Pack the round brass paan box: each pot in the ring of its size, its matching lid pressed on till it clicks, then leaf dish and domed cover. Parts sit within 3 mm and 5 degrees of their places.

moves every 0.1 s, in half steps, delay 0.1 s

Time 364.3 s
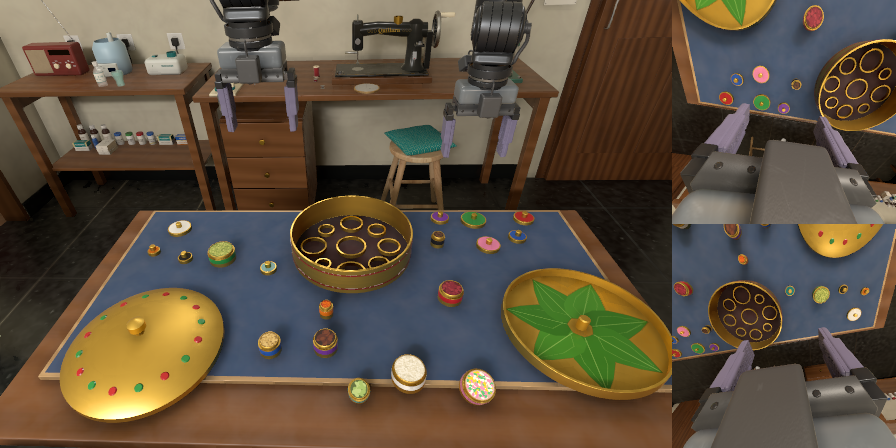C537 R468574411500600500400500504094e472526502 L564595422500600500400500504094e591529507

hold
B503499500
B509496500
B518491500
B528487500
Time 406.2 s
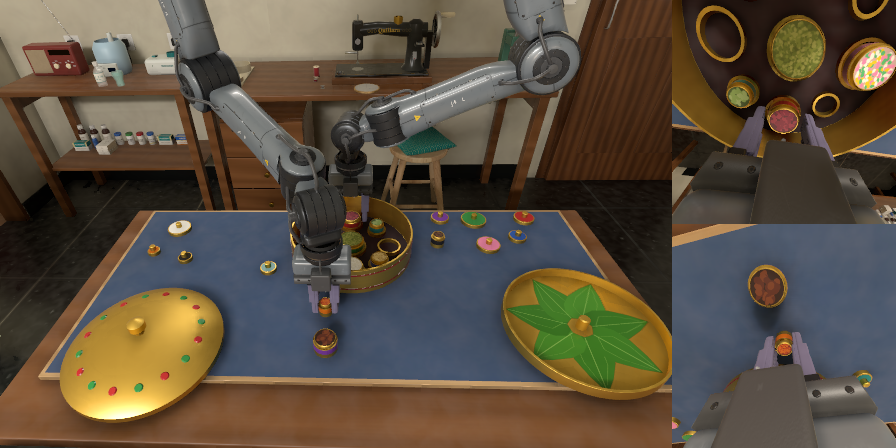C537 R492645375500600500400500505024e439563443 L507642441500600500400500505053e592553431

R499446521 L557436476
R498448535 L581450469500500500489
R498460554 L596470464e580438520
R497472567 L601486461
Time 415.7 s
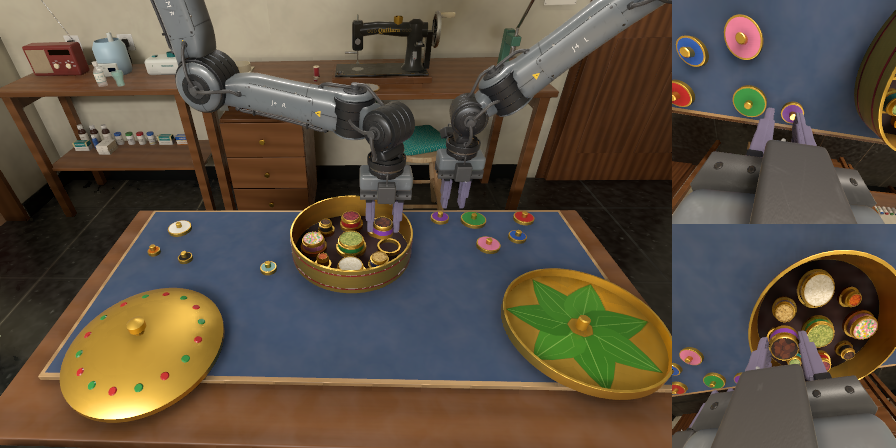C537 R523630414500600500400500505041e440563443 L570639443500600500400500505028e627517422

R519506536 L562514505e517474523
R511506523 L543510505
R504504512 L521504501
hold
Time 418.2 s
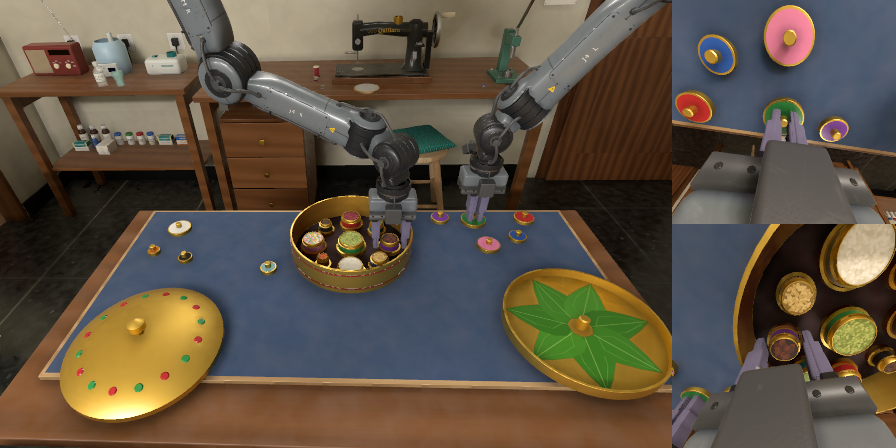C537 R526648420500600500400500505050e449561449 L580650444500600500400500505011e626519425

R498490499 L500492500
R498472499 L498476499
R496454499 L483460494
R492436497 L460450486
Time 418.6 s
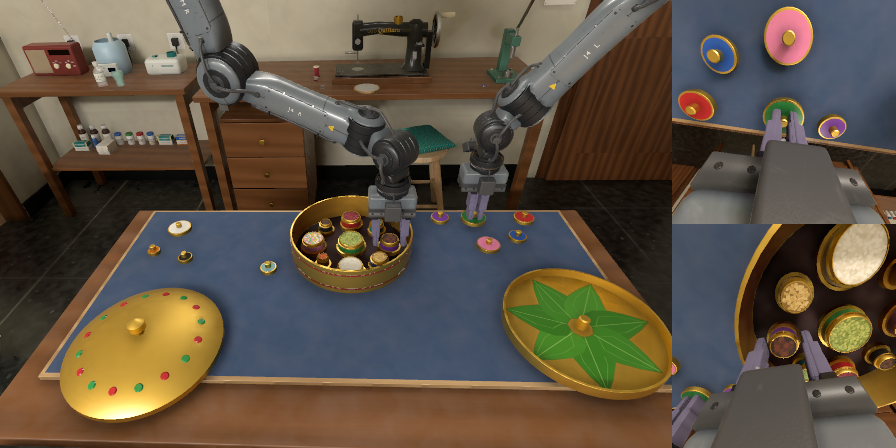C537 R526644420500600500400500505049e446562448 L580646444500600500400500505011e628516425

R470432494 L435452479e498496487
R443438488 L416462474e486518478
R417452483500500500479 L403472470e477534475
R403468480 L403478470e470544472
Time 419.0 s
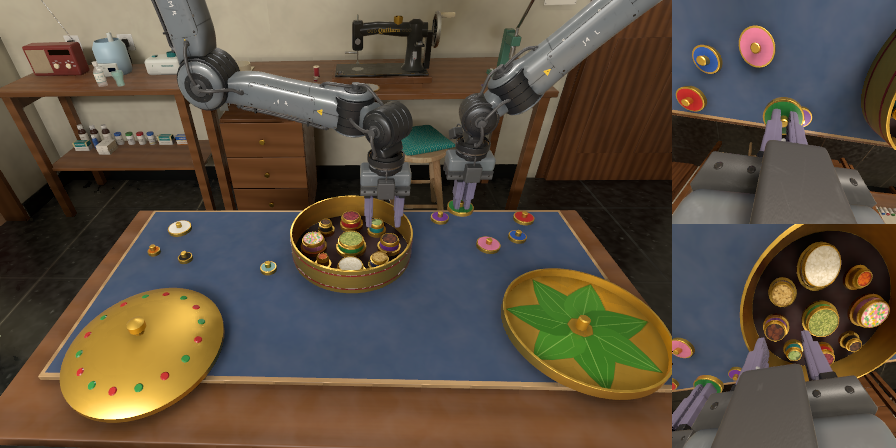C537 R517630418500600500400500505049e431563445 L564636439500600500400500505011e625519421

R399482479 L403484470e461552471
R395492478 L403488470e452560474
R395502480 L403490470e445564482
R397510480 L401494469
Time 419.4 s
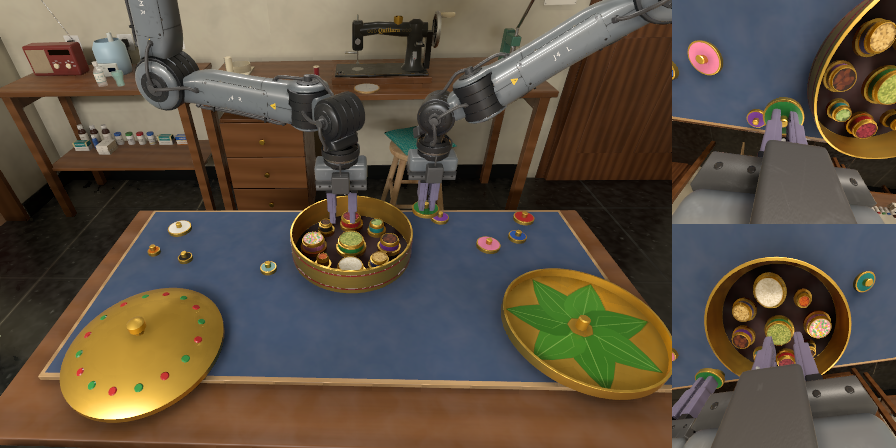C537 R495626413501600500400501505028e413562451 L542633432500600500400500505011e615531416

R399520479 L403496470
R402530478 L403498470
R409540481 L406500471e409574523
R419548484 L414502474
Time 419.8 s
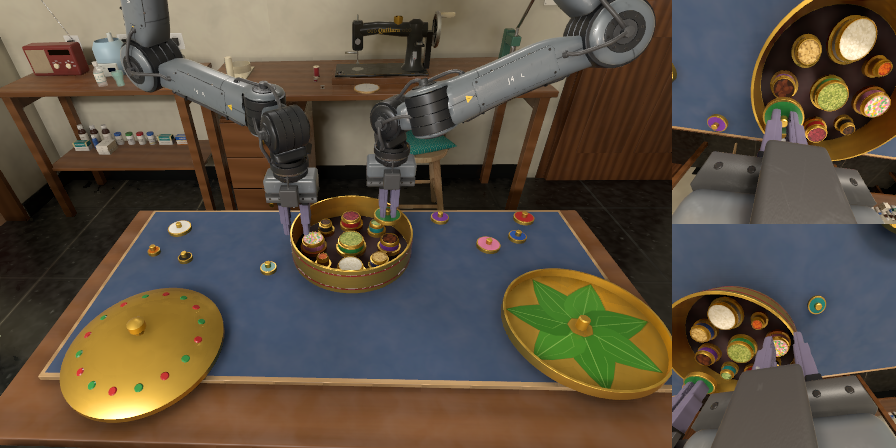C537 R473631409500600500400500505028e408557469 L520632425500600500400500504011e597548420

R436548488 L428504475
R460540492 L448504484
R482526496 L471502492
R494512498 L489502496
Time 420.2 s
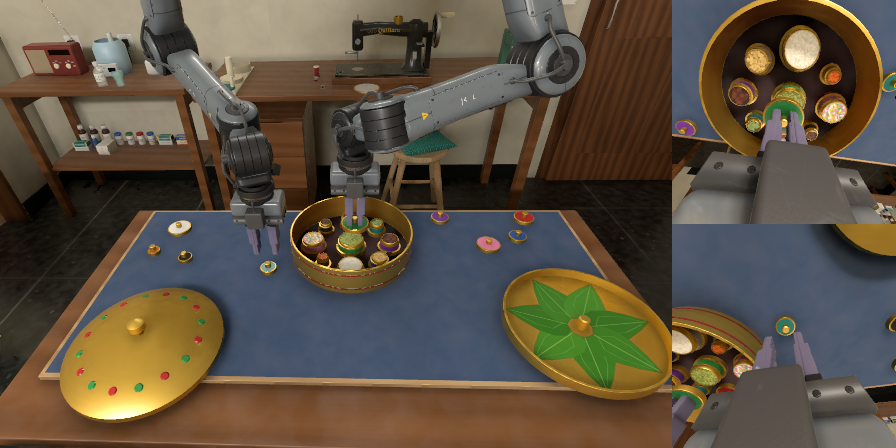C537 R460641407500600500400500505028e414555477 L506633421500600500400500505011e584556423

hold
hold
hold
R503504499 L500516500
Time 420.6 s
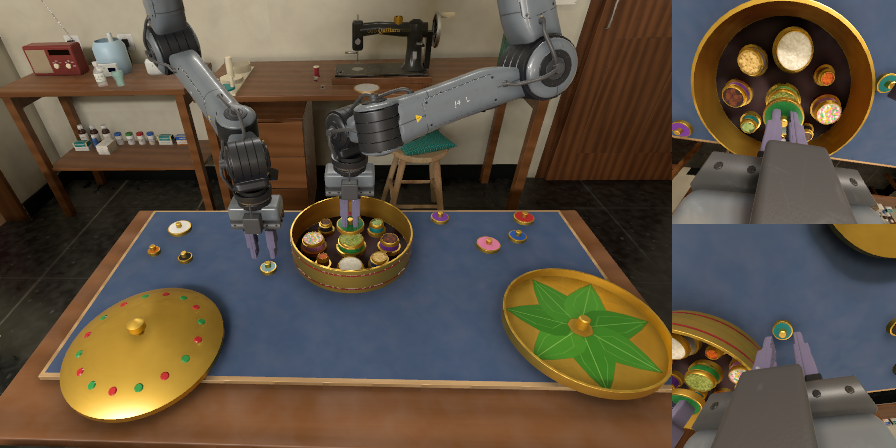C537 R460641407500600500400500505028e414555477 L505633420500600500400500505011e584556423

R503510499 L502530501
R503514499 L502530501
R502514501 L500524500
R501516503 L500518500
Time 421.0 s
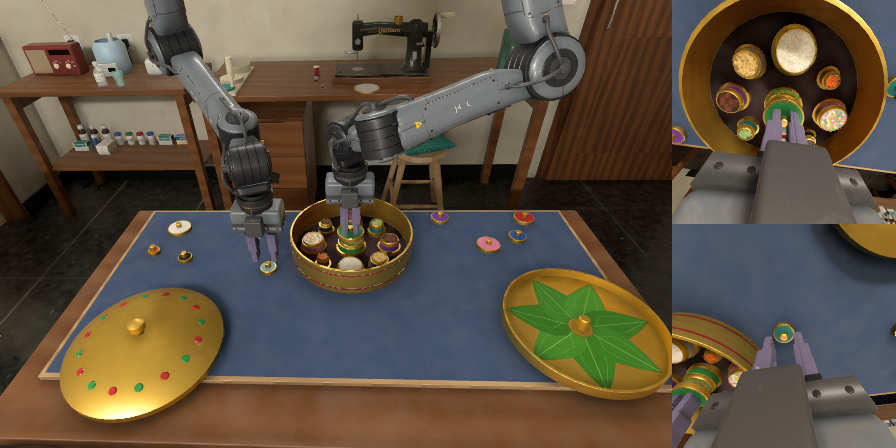C537 R461644407500600500400500505028e415556476 L505639420500600500400500505011e584555418

R500516500 L500514500
R500516500 L502512501e499496485
R500514500 L502512501
R501512498 L501514498
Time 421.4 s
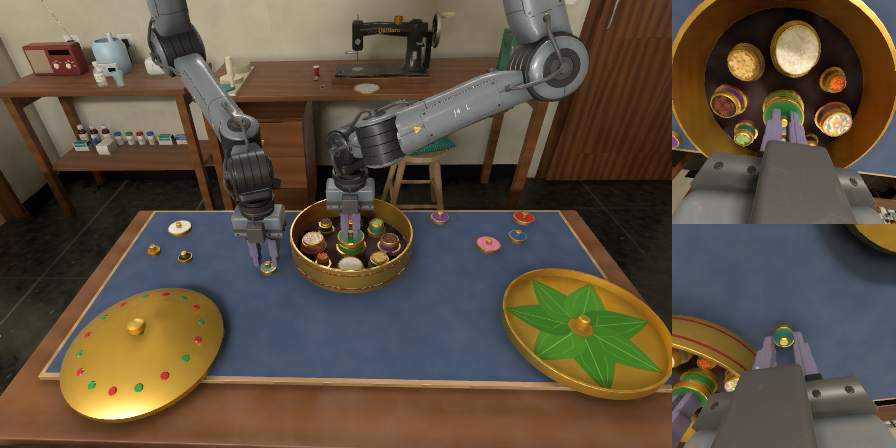C537 R461648406500600500400500505028e417556476 L505642420500600500400500505011e584554415

R500510500 L500516500
R499506502 L500522500
R497504501 L500526500
L500528500
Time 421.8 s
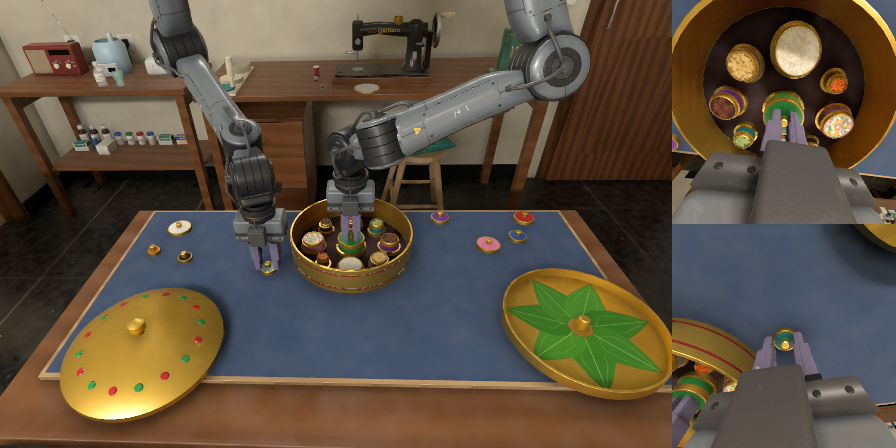C537 R461649407500600500400500505028e417556476 L505643420500600500400500505011e584554415

L500526500
L500514500
R496498501500500500472 L500504500500500500512
L500500500
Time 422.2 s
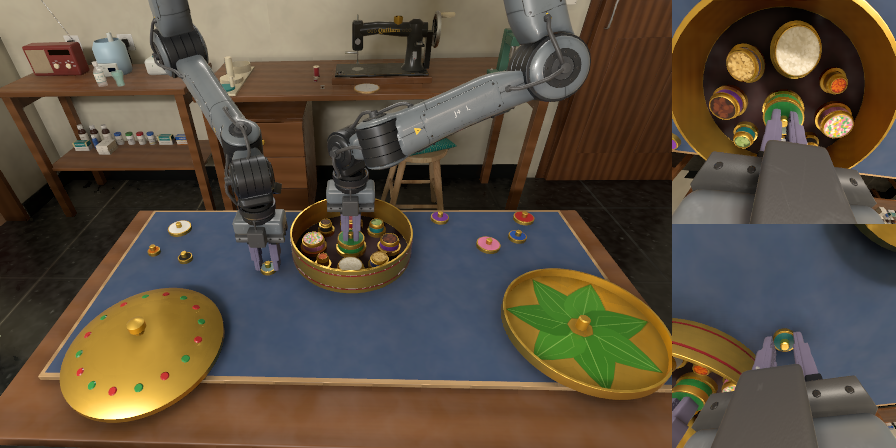C537 R461650406500600500400500505028e417556476 L505643420500600500400500505011e584554415

hold
R500500500
hold
hold
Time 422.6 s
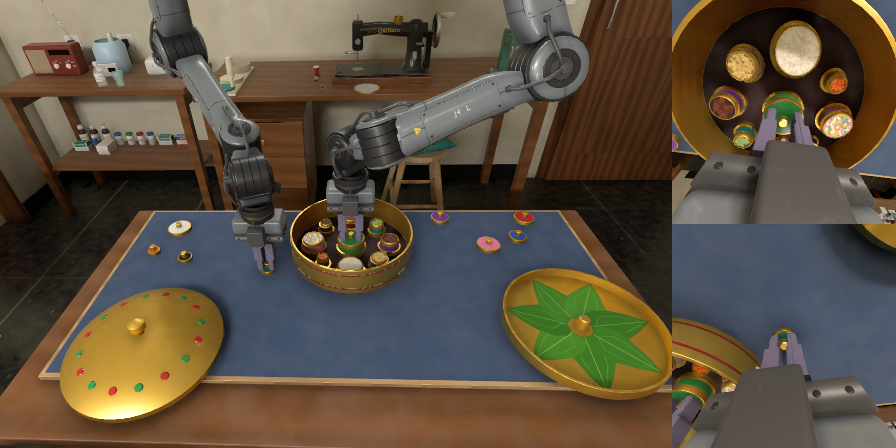C537 R460649407500600500400500505011e417556476 L505643420500600500400500505023e584554415

R503498499 L500498500
R502486501 L500484500
R502468501 L502466501
R509448505 L518458502e518498521
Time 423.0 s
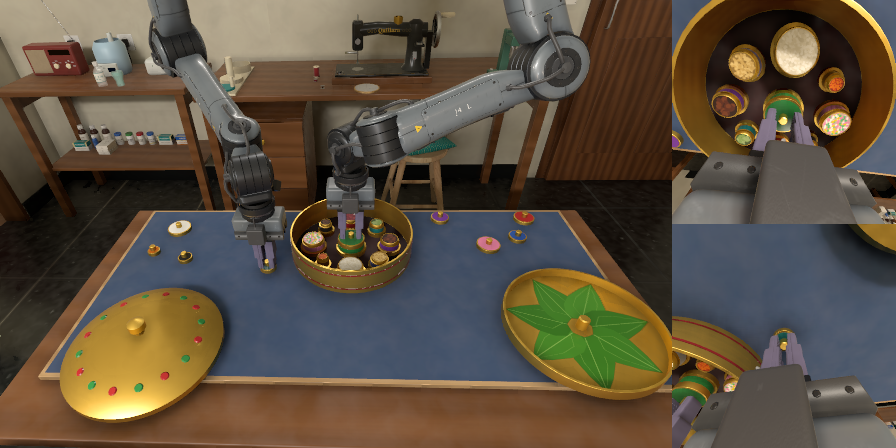C537 R461646406500600500400500505011e416556476 L505639420500600500400500505023e585554418

R520434509 L540458500500498500505e535490521
R543434517 L569468497e562470511
R563442527 L593480501e585448494
R577458534 L604492499e595430485
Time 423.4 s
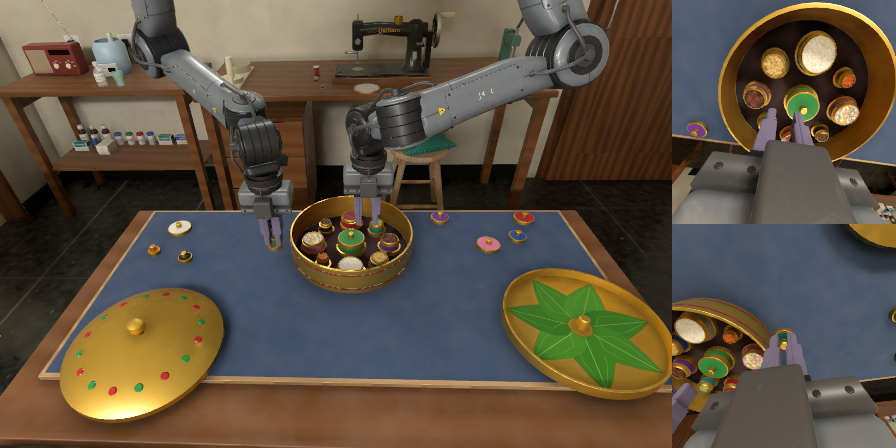C537 R470632411500600500400500505011e406556469 L520631421500600500400500504028e598548420

R581474540 L605502497e593422488
R585488543 L606508501e584418498
R588496544 L606512501
R591502543 L606516501
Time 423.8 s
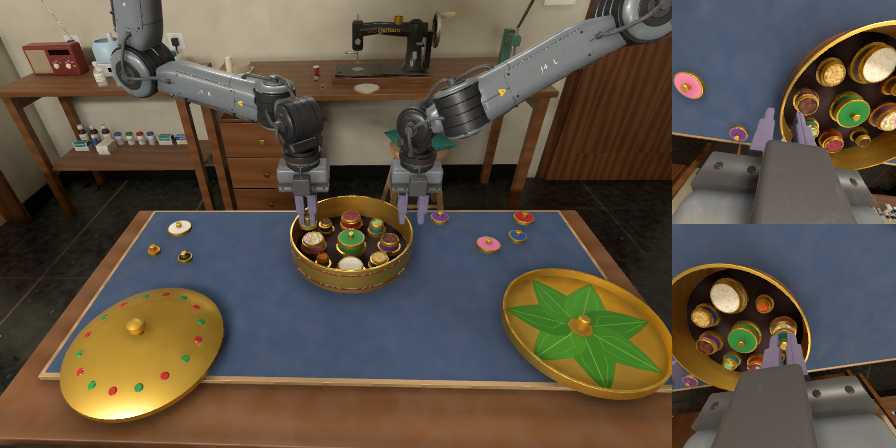C537 R488628420500600500400500505011e408560452 L543633420500600500400500504028e617530419

R589506542 L604518501
R586508543 L602520500
R586510543 L602524500
R580512539 L596524500
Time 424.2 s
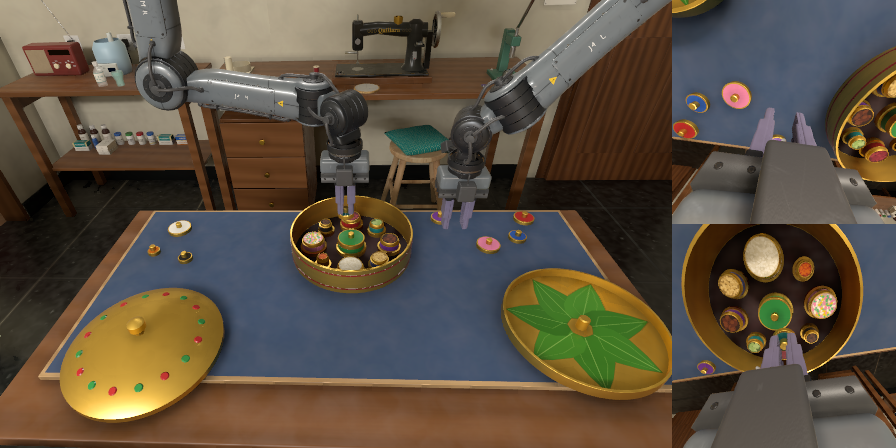C537 R508630429500600500400500505011e423563447 L566637420500600500400500504028e627516424

R571512534 L585522500
R553510525 L564518499
R534506516 L544512501e507484498
R514504507 L522506499
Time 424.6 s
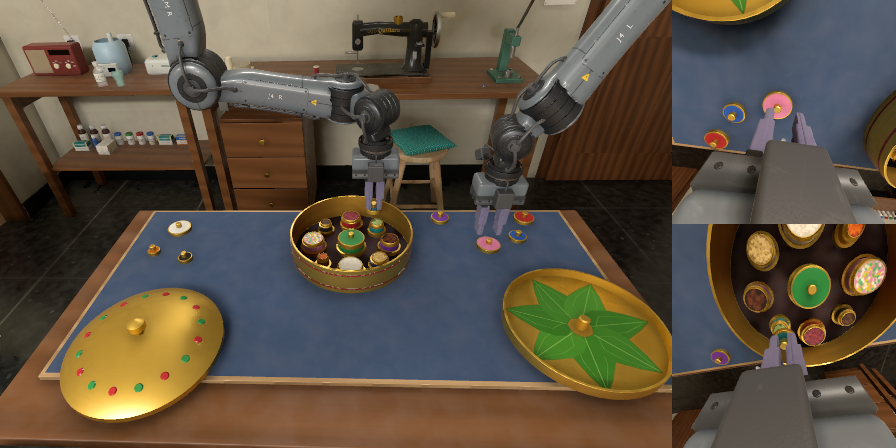C537 R520632435500600500400500505011e435563448 L582641421500600500400500504028e630510426

R504500501
hold
hold
R500520500 L499504502
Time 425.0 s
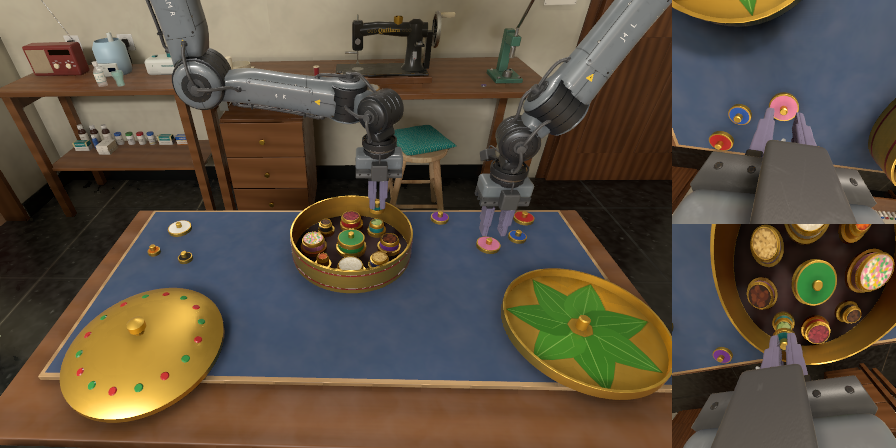C537 R520632435500600500400500505011e435563448 L582641420500600500400500504028e630510426

R500538500 L499510502
R500536500 L499514502
R501526498 L499516502
R500518500 L500516500
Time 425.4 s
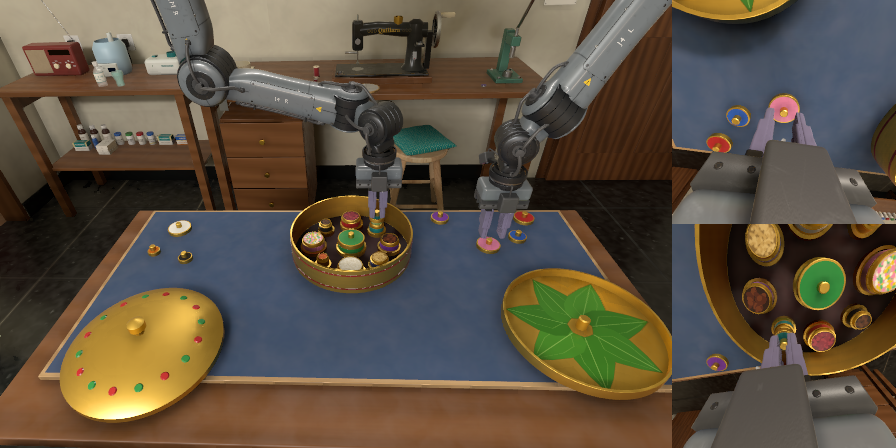C537 R521640435500600500400500505011e437563452 L582644420500600500400500504028e629512425

R500514500 L499516502
R500512500 L499516502
R500512500 L500514500
R500514500 L500512500
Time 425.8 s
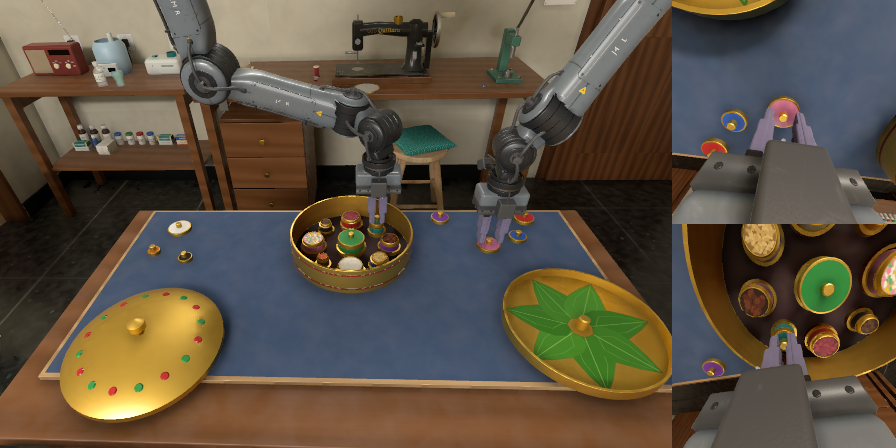C537 R521642435500600500400500505011e438563453 L582648421500600500400500504028e628515425

R500520500 L500510500
R498524499 L500506500
R498530499 L503504499
hold
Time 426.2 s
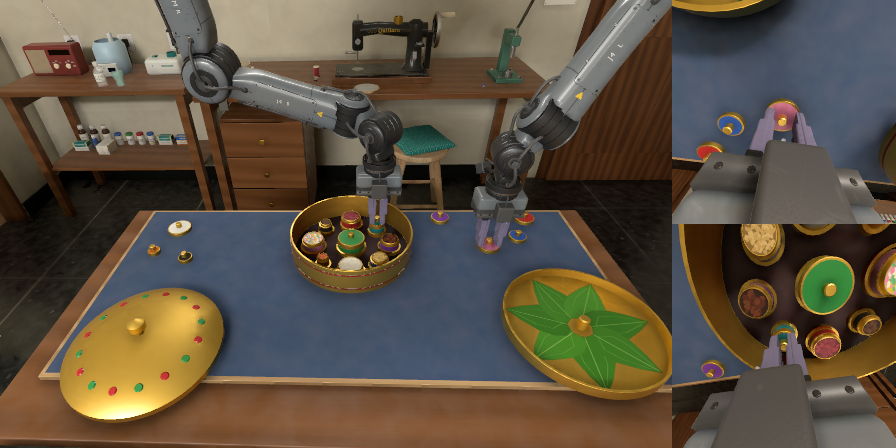C537 R521643435500600500400500505011e439562453 L582650421500600500400500504028e627516425

R497526501
R497514501
R497502501500500500512 L504500499500500500472
R498500499
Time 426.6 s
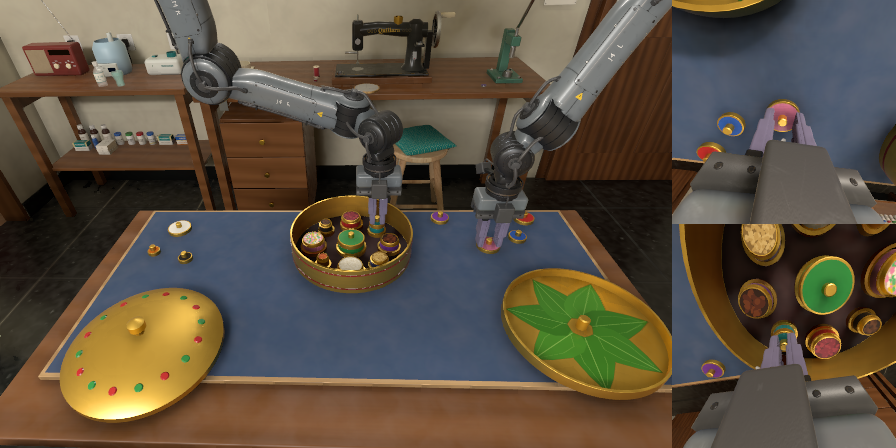C537 R521643435500600500400500505011e439563453 L582650421500600500400500504028e627517425

L500500500
hold
hold
hold
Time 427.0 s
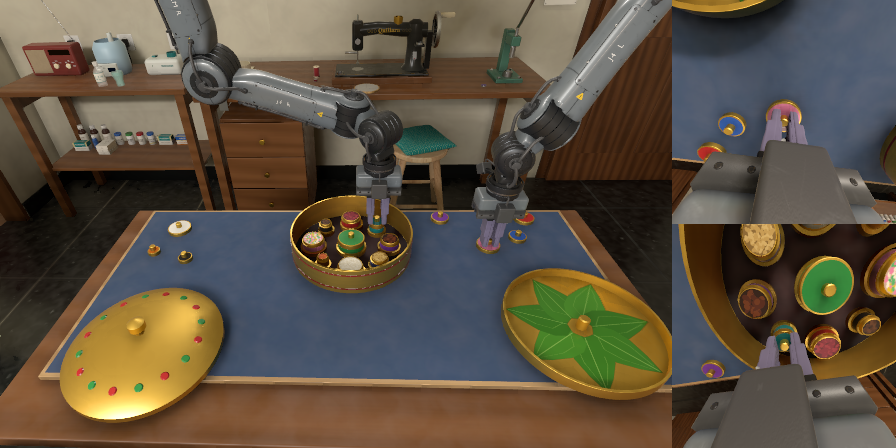C537 R521643435500600500400500505023e439563453 L582650421500600500400500504011e627516425

R499498502 L500498500
R499484502 L498488499
R498466499 L494476500
R492458497 L479466499
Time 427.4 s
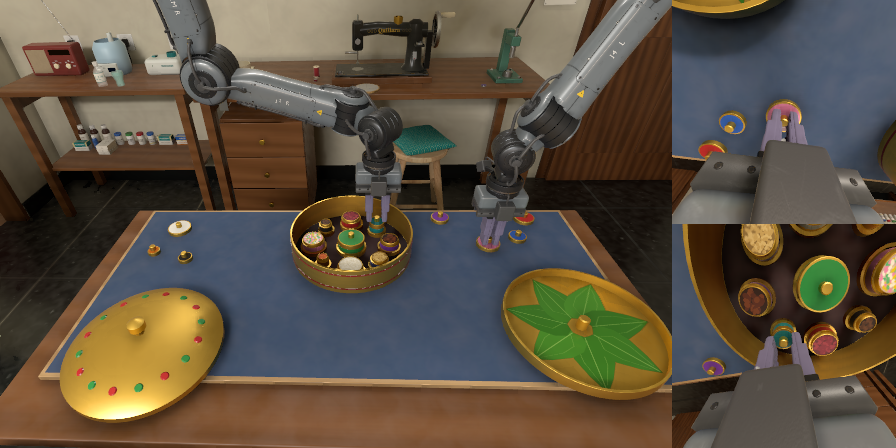C537 R520639435500600500400500505023e437563452 L581647421500600500400500504011e628515425

R479458499500500500505 L464458500
R449470505 L445458500
R423482507 L430464501
R404494506 L419472501
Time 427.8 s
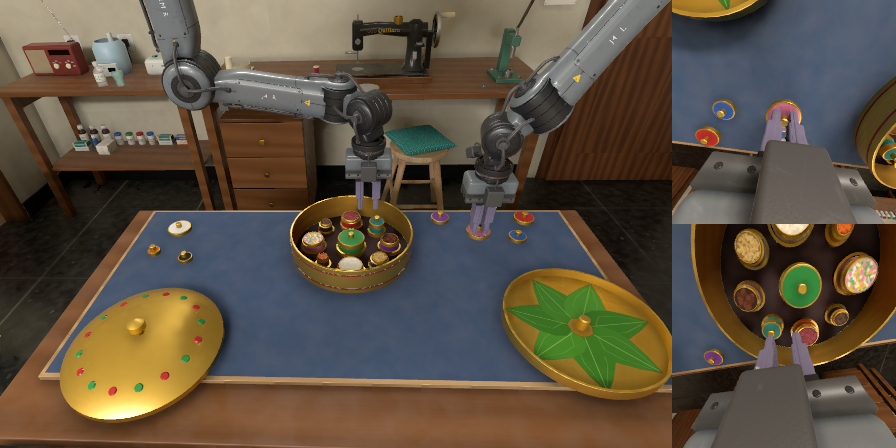C537 R510632436500600500400500505023e425563448 L570638421500600500400500504011e628514425

R396502506 L417476500
R395506507 L419480501e471542479
R395508507 L416484502e464548477
R395510507 L416488502e459556479
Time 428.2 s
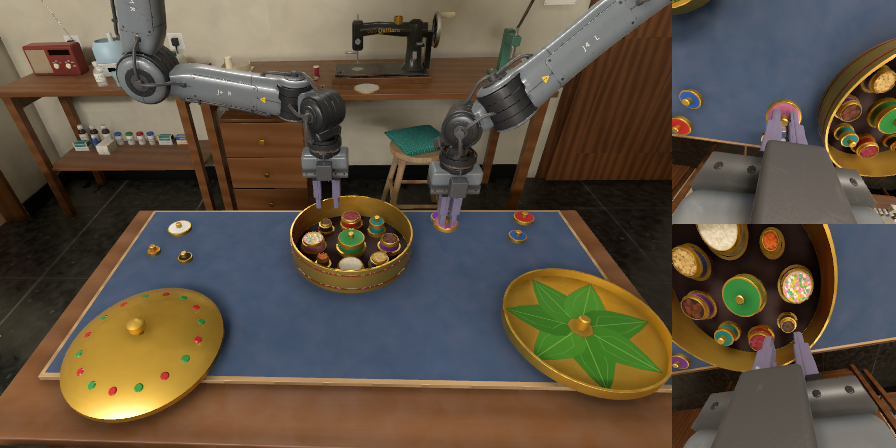C537 R487633437500600500400500505028e404559454 L552633421500600500400500504011e622523421

R395510507 L417490500
R395510507e420448563 L417492500
R395510507 L417492500
R395512507 L415494502
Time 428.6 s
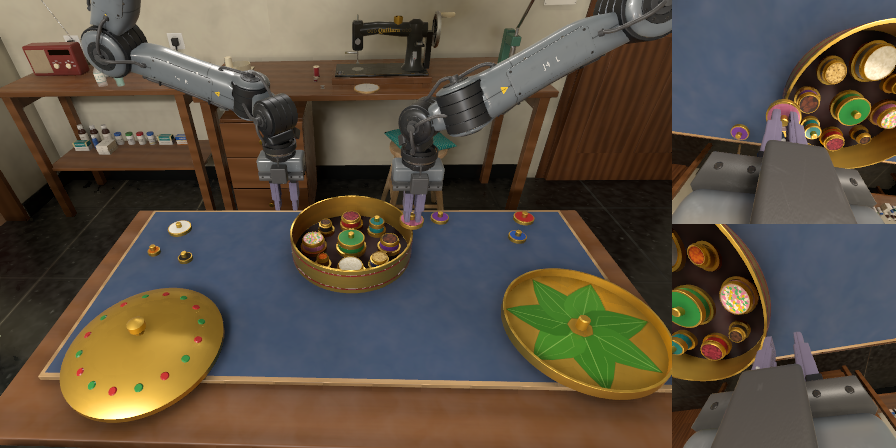C537 R463635439500600500400500505028e386547468 L533631421499600500400499504011e611537418

R395512507 L416496502
R396512506 L418498503
R394512505e451438529 L417500500e411560517
R396512506 L415502500e407556522
